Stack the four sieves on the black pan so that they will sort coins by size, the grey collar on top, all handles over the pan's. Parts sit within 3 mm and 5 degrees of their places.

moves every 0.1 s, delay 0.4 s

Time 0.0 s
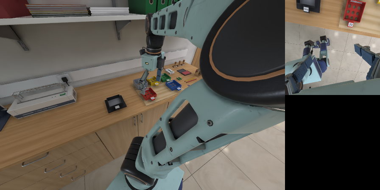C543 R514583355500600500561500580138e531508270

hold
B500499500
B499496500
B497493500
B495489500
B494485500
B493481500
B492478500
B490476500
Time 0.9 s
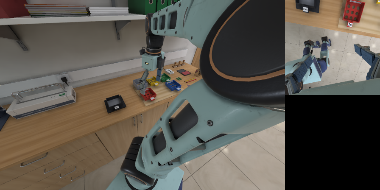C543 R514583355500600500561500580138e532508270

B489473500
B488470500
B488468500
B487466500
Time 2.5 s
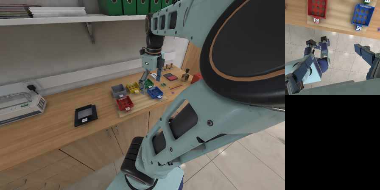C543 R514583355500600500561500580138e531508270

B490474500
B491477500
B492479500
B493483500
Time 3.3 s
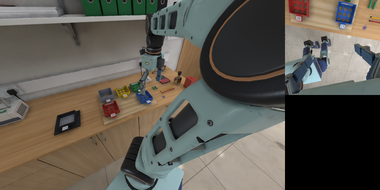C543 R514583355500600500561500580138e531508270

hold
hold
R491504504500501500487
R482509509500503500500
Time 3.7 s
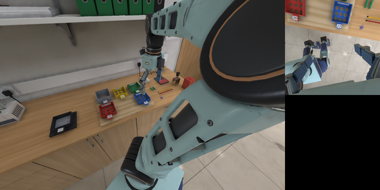C543 R514583355500600500561500580138e531508270

R472513515500505500500
R466516519500506500500
R466517520500505500500
R469516520501505500500
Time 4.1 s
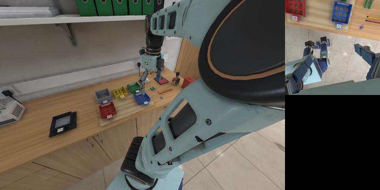C543 R512584356500600500561500579137e530508271

R472516522501505500500e422502519
R471519528501506500500e422511527
R471524533501507500500e438518533
R473524535501506500500e452521535
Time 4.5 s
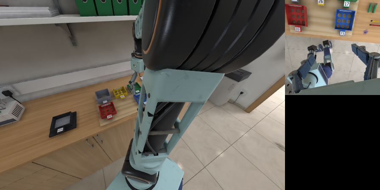C543 R499590363500600499567501574125e511504278

R476524537501506501500e462523537
R480525540501507501500
R484526543501507501500
R489524543502507500500
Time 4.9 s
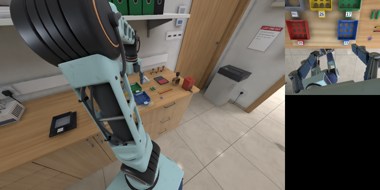C543 R486599374501600499574500567125e478509290

R494523543502507500500
R498523545501507501500
R502524546501506501500
R505523545502506500500e504535539
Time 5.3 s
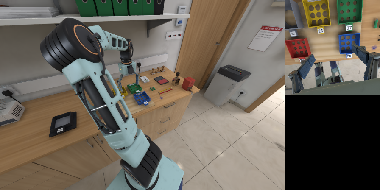C543 R478609390500600498580501560125e463521308

R508522543502505500500e508536537
R510522539
R510521533
R507518524
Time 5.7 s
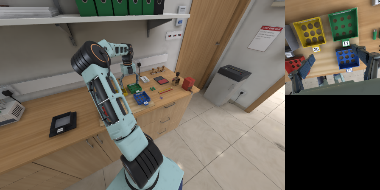C543 R475621411500600498586501551125e461535327

R504513515
R502505507
R501500502
hold
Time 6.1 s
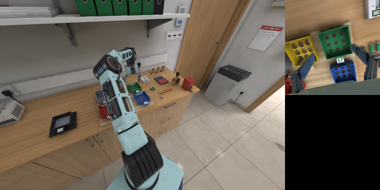C543 R479631428501600499588500547125e466551343

hold
hold
R501509500500501500500
R502518499
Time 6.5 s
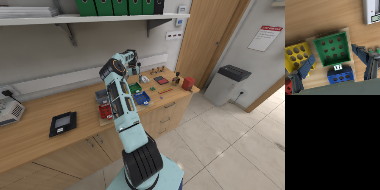C543 R481635432500600500588500547125e468555346

R502521499
R501517500
R500510500
hold
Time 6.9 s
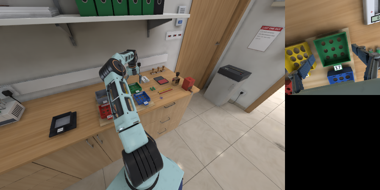C543 R481636433500600500589500546125e468555346

hold
hold
R501500500500500500460
R501500500500500500460
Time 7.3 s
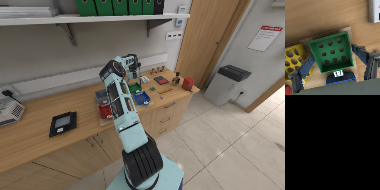C543 R481643432500600500589500546125e467557347

R500500500500500500460
R500500500500500500460
R500500500500500500490
R500500500500500500490
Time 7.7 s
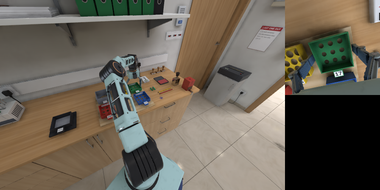C543 R481643432500600500589500546125e467557347

R499498500500500500490
R499489500
R498478499
R493468491e494485490
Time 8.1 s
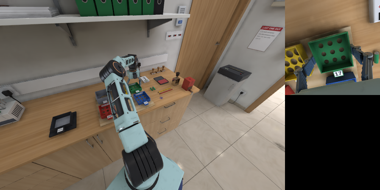C543 R481643432500600500589500546109e467557347

R484463482
R474469472
R468478465
R465487463
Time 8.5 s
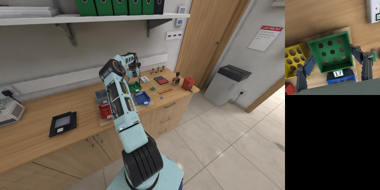C543 R481639432500600500589500546109e467555346

R464492462e478481465
R463496462e479484466
R461498462e481486466
R460499462e484487467
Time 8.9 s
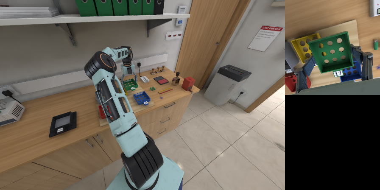C543 R471626421500600501589500546109e460543333

R461499463e487489468
R460499463e488491468
R460499464e489493470
R459499466e490494472
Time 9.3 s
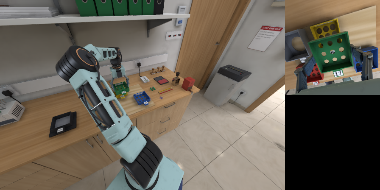C543 R454623404500600501589500546109e451535317

R459499465e491496473
R458499466e491498474
R457499466e492500476
R457499467e492501478
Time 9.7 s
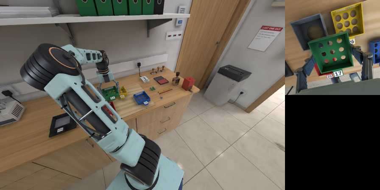C543 R437623387500600501589500546109e446530302

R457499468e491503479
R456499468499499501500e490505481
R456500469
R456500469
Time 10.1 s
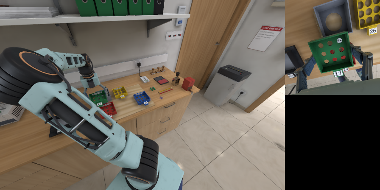C543 R421623374501600500589499546109e442529290

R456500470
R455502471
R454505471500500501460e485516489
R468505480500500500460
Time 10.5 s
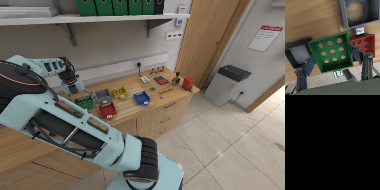C543 R399622358500600500588500547109e437531281

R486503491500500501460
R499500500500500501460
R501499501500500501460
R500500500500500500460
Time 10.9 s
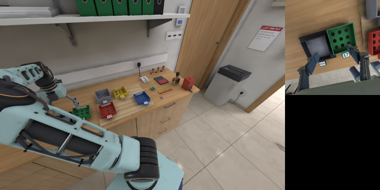C543 R380623344500600500589500546099e432537276

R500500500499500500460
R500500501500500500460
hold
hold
